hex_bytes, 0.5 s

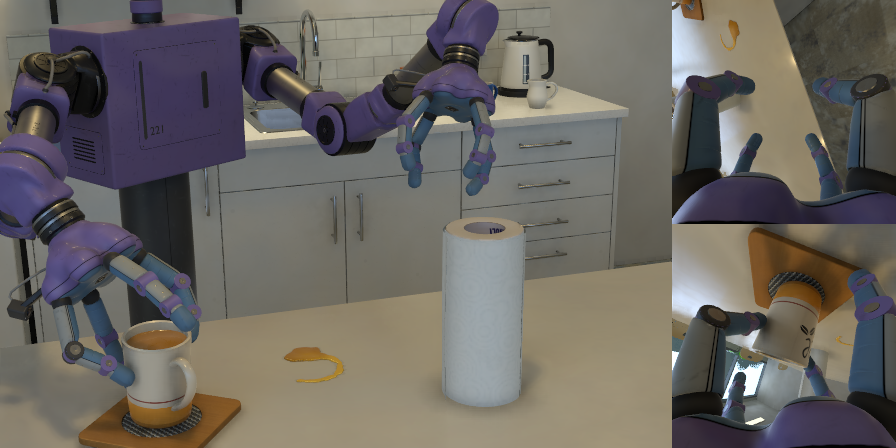R -229 508 1158, 59 75 -31, 68 -25 69, 75, tips 0 -46 178, 115 0 178, -1 49 178, -116 0 177. L 160 417 1636, -20 84 -50, -58 31 76, 113, tips 0 66 179, 66 0 179, 0 -66 179, -66 0 179. Camera 1633, -1 29 96, 100 2 0

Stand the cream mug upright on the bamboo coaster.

80C7EF84581F8047BE96180065E89D800800800809A2E8E98008008008008008008008008006CA800800800800800800800800800800800800
